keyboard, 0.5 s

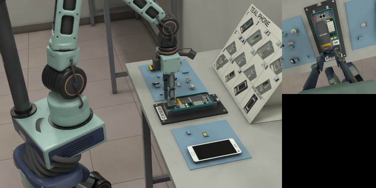R 61 803 1216, 2 100 0, 22 0 -98, 37. Base. Camera 862, -3 54 84, 100 5 0

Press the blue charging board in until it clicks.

> d2 r2 w1 z15
